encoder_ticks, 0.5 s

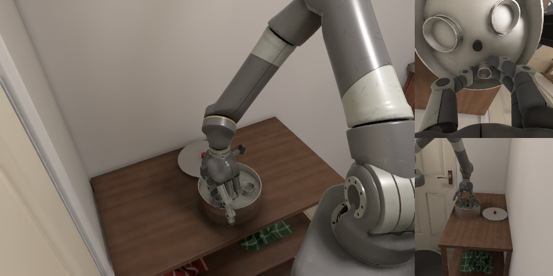R joints 54 47 41 125 -65 35 -139, 461 -110 86, -1 7 -100, -94 35 4, 26, tips 0 -25 176, 30 15 176, 0 25 179, -30 94 176. Torso joints 919. Base. Camera 125 445 870, 42 -64 -64, -85 -52 -4
2663,2587,2509,3467,1308,2451,462,26,0,-25,176,30,15,176,0,25,179,-30,94,176,919,0,0,2048

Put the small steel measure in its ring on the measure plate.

2665,2574,2509,3481,1304,2434,478,34,0,-29,176,30,19,177,0,29,179,-30,95,175,919,0,0,2048
